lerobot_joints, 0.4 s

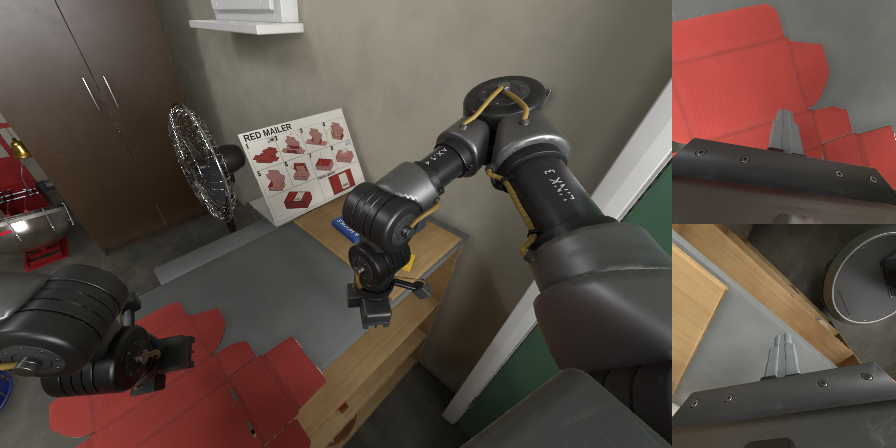R joints 108 33 -117 139 -71 -8 124, 392 -242 909, 11 -4 -99, -93 36 -12, 0. L joints 103 17 -113 130 -71 -28 8, 472 117 913, 43 -10 -90, -23 -97 0, 0. Torso joints 708. Base. Camera 127 -40 1417, 71 -35 -62, -44 -90 0
{"right_j1.pos": 108.4, "right_j2.pos": 32.7, "right_j3.pos": -117.4, "right_j4.pos": 139.4, "right_j5.pos": -71.0, "right_j6.pos": -8.2, "right_j7.pos": 124.1, "right_grip.pos": 0, "left_j1.pos": 103.4, "left_j2.pos": 16.9, "left_j3.pos": -112.9, "left_j4.pos": 130.5, "left_j5.pos": -71.1, "left_j6.pos": -27.8, "left_j7.pos": 8.5, "left_grip.pos": 0, "t1.pos": 708.2, "forward.pos": 0.0, "left.pos": 0.0, "turn_left.pos": 0.0}

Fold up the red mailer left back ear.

{"right_j1.pos": 108.6, "right_j2.pos": 32.2, "right_j3.pos": -117.3, "right_j4.pos": 140.3, "right_j5.pos": -71.2, "right_j6.pos": -8.4, "right_j7.pos": 125.5, "right_grip.pos": 0, "left_j1.pos": 103.8, "left_j2.pos": 16.9, "left_j3.pos": -113.1, "left_j4.pos": 131.8, "left_j5.pos": -71.6, "left_j6.pos": -28.3, "left_j7.pos": 9.8, "left_grip.pos": 0, "t1.pos": 708.2, "forward.pos": -13.3, "left.pos": 0.2, "turn_left.pos": -0.2}
